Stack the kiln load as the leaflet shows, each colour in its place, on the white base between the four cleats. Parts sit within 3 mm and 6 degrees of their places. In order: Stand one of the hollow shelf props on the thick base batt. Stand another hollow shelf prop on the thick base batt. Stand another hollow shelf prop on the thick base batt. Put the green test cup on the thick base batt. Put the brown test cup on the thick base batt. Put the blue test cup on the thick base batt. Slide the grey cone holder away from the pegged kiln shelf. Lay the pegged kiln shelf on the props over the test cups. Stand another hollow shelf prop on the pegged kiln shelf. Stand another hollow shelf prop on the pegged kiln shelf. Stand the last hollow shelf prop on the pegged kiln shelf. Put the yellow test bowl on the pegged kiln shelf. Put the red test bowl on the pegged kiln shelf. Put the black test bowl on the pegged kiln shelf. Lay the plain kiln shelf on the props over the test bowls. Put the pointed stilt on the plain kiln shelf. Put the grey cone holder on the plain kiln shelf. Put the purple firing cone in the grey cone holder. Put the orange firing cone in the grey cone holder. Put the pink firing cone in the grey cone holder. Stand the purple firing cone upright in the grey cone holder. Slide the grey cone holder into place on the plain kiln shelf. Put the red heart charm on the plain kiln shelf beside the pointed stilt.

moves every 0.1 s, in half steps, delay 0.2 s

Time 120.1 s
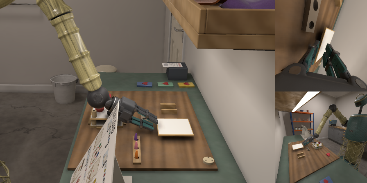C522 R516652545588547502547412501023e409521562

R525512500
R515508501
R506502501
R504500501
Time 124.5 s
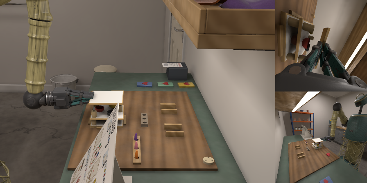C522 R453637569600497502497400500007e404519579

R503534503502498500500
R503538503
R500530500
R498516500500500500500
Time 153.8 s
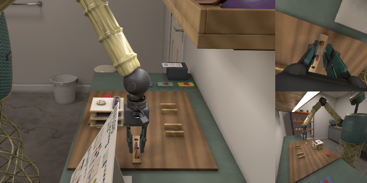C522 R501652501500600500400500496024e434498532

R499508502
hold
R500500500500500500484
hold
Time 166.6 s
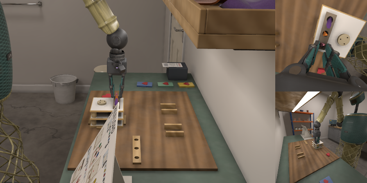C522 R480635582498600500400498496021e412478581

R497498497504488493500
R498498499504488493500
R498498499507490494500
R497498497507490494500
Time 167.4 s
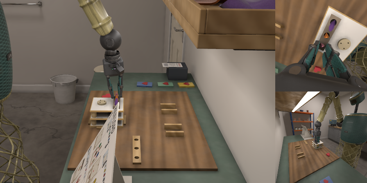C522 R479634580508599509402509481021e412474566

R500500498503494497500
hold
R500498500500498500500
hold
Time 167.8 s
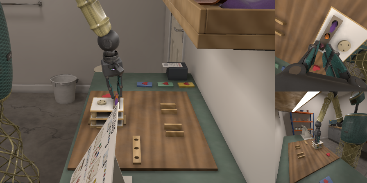C522 R478634580509599512403512477021e412474561

hold
R500500500
hold
hold
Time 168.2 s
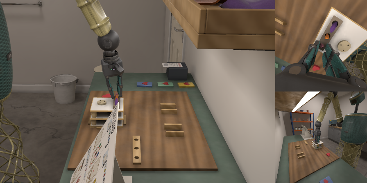C522 R478634580509599512404512476021e412474560

R498502500501494498500
R498504500501488496487
R500502498501490498500
hold
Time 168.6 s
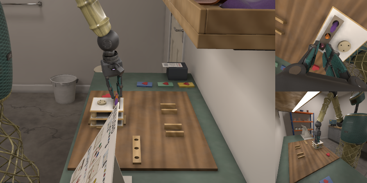C522 R478635580510599512404513473021e412474559

hold
R499500502
R499500502500500500497
hold
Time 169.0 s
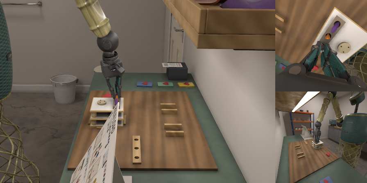C522 R478635580510599513405514471010e413474557

hold
Re501500494
Re503502479
Re506502466
Re507504459
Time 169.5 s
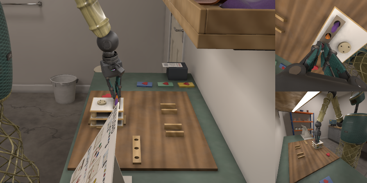C522 R478635580510599513405514471010e413474555

Re507504459
Re507506459
Re507506459
Re507508459
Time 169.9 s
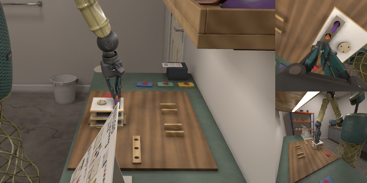C522 R478635580510599513405514471010e415475547

R500500500498502500500e505506470
R500500500496504501500e501502498
R501498504494506501500
R501496506495506503500
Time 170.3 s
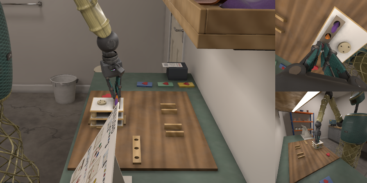C522 R478635580510599512405513471010e416476542

R501498504495506503500
R500500500495506503500
R500500502494506501500
R501498504494506501500
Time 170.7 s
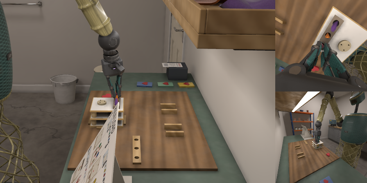C522 R479635580508599508404510475010e415475548

R501498504495506503500
R500500502495508503500
R502502501494508501500
R501500504492506502500
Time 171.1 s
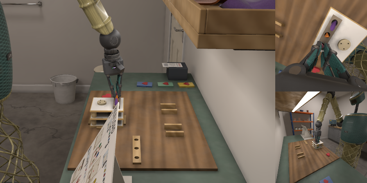C522 R479634581507600504403508479010e415475552

R501498504493506504500
R501500504495506503500
R500502502495506503500
R500502502494506501500
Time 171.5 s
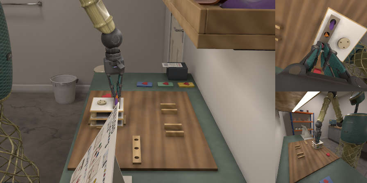C522 R479634581505600498401505484010e414476561

R501500504494506501500
R501498504495506503500e502504516
R502500501495506503500
R502500500494506501500e502504518
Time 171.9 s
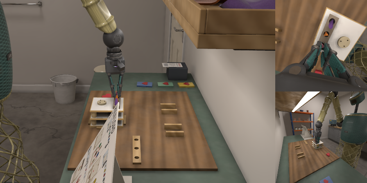C522 R479635582503600494401502489010e414476566

R500500502494508501500
R499498504495508503500
R501500504495506503500
R502500501494504501500
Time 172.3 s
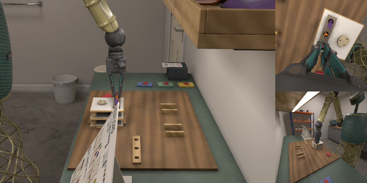C522 R480635582501599489400500494010e415477570

R500500500496502501500
R498500500498502500500
hold
hold
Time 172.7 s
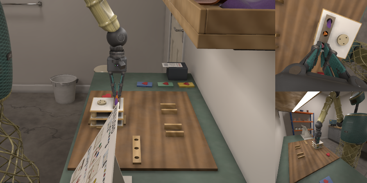C522 R480635582499599486400499496010e414478574

R500500502
hold
hold
R500502500
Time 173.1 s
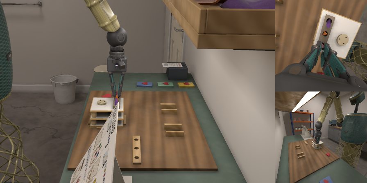C522 R480635583499599486400499497010e414478574

R502504501500500502500
hold
R500502502500500500512
R500502500500500500500
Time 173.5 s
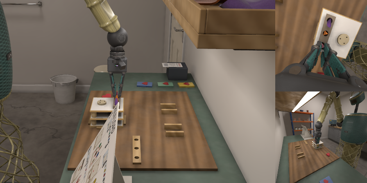C522 R480635583498599486400498497010e415478573

hold
R500500500
hold
hold
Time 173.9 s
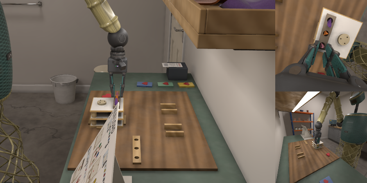C522 R480636583498599486400498497022e416479574

Re503500485
Re508502463
Re513502450
Re515504443
Re517506441
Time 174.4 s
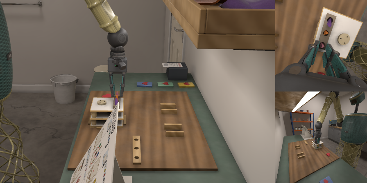C522 R480636583498599486400498497022e417479567

Re517508441
Re516510439
Re518514436
R498500500e518516436
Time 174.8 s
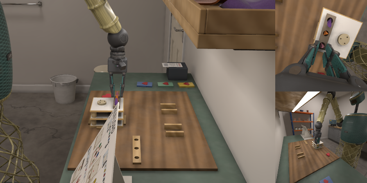C522 R480635583498599486400498497022e420480555

R500492498498500500506e510510446
R500474490494500499500e492494475
R499464478484500500500
R498470457467502500500
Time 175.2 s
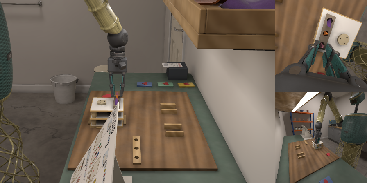C522 R480634582498599485400498497025e422482544

R501482442454502498500
R503488434448502498500e486500624
R501492436451502499500e496512606
R501502444461500499500e508522576
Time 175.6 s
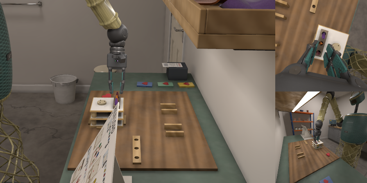C522 R480629572499592461400498498028e418479564

R501510461473500498500e511524555
R501516479485500499500e510520535
R500514492494500499500e508514517
R499508496e506506507
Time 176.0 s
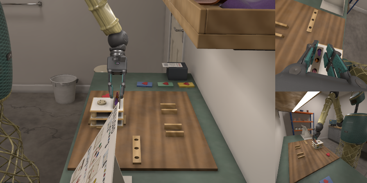C522 R481630562500580440400499499028e419483575

hold
hold
hold
R498506500500498498500
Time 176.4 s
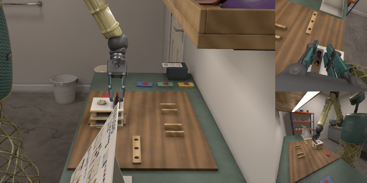C522 R481631561500579438400499499028e420484576

R498512499501496498500
R498510499
R500506500
hold
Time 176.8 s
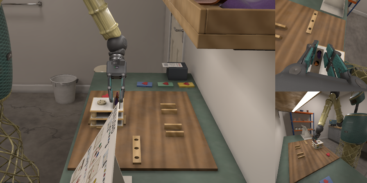C522 R481633561502579439400500498028e420484577

R500502500500500500480
hold
hold
hold
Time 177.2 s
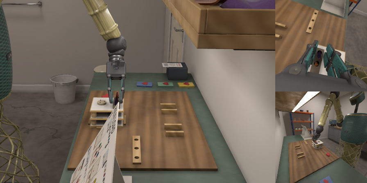C522 R481633561502579439400500497026e420484577

hold
hold
hold
hold
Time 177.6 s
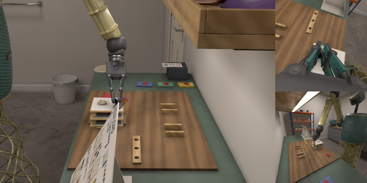C522 R481633561502579439400500497010e420484577

hold
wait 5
R499496502
R499490504
R497484505
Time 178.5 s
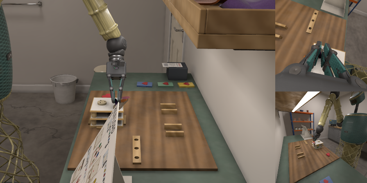C522 R481633561502579439400500497010e420484577

R497480505504502499500
R499486502511504502500
R501494496517506502500e505488433
R504500491521508503500
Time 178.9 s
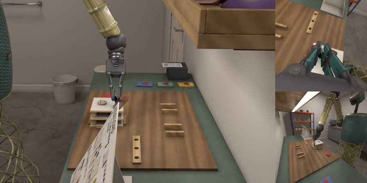C522 R480630562502580441400501498010e418481574

R502498491521510503500
R501498496521510503500
R501498498523508503500
R503500493523508503500
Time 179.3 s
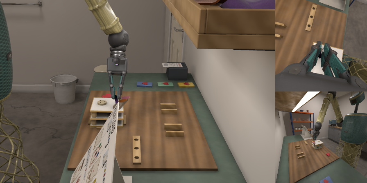C522 R481629560496588453400498504010e419479557

R502500489521510503500
R502500491521510503500e503508415
R501500496521510503500e502512411
R501500494521508503500
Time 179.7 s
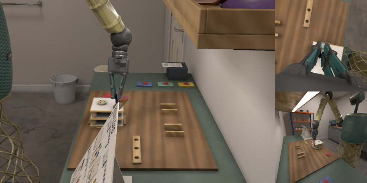C522 R481629559491595469401494511010e420480540

R501502494523508503500
R501502494523510503500
R501502494521510503500
R501502494521508503500
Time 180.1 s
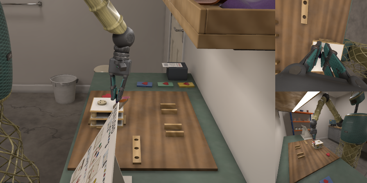C522 R481629558488598485402490516010e420483523

R501502494523508503500
R501502494523510503500
R501502494521508503500e493534419
R501502494521508503500
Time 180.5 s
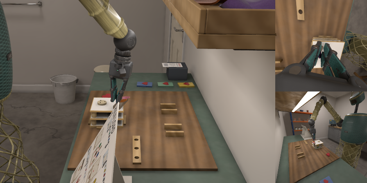C522 R482630556485599502403485520010e418488507

R501502494521510503500
R501502494521508503500
R501502496519506502500
R500502498513506501500
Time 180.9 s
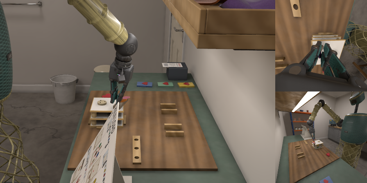C522 R482630555483597517405480524010e417494495

R500502498507504503500
hold
R499500502502500500500
hold
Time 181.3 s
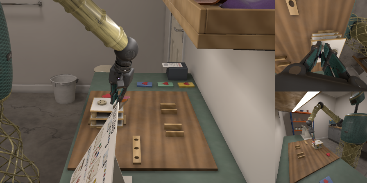C522 R482631554483595528406475525010e416499486

hold
hold
R499504504
R497506507
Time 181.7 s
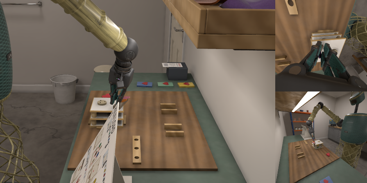C522 R482631554483594528406476525010e416499485

R497506505
hold
R500500502
R500500502
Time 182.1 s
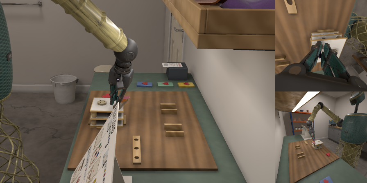C522 R481632555483594528406476525010e416499486

hold
hold
R500504500
R500508500500502500500
R500512502
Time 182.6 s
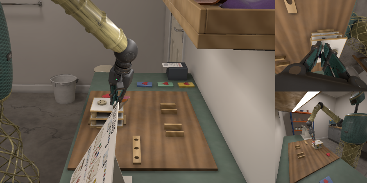C522 R481632555483594528406476525010e417500486

R500510502
R500508500
R500504500
hold
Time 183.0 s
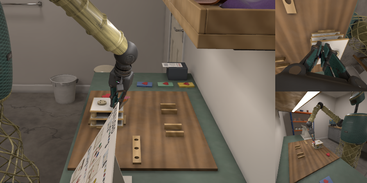C522 R482635555483594528407476526010e418500486

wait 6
R498500500
R498500500500500500510
hold
R500500500
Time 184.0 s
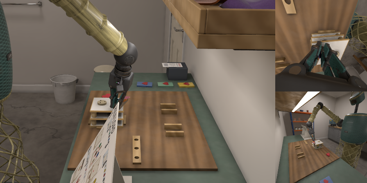C522 R481635555483594528407476526012e418500486

hold
hold
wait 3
R498482500e492494494
R499464502e484488493
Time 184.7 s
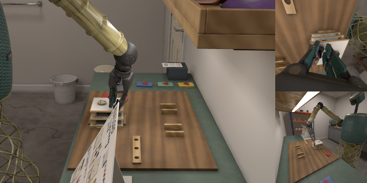C522 R481635555483594528407476526020e418501486

R503458505499500504500e488486501
R509468510498498509504
R519486518498498517500
R526504525498498525500
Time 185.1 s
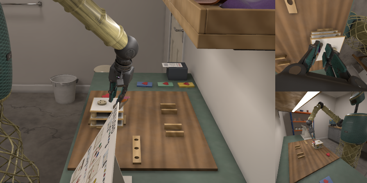C522 R482628556480594528407473525021e416498487

R529510528496496528500
R530510530497496530500
R530510530497496530500e561548549
R529510528496496528500e559552550
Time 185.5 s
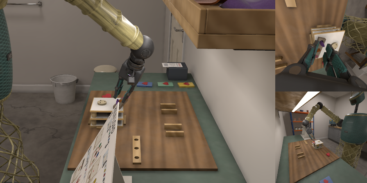C522 R488629561462589525414456524024e428505497

R529510528496498528500e553550551
R525510527498498525500
R517508521498498519500
R511504512498498511500
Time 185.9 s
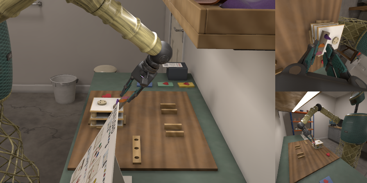C522 R494631567444580521424440524024e440516507

R506500507499500504500
hold
hold
R500500500500500500500
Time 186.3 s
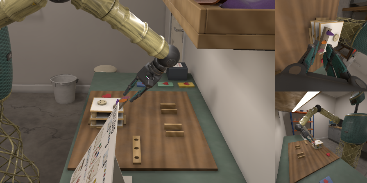C522 R496632569439577521427436524024e443519511

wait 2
R490508502
R482516504
R481516505
R485510506
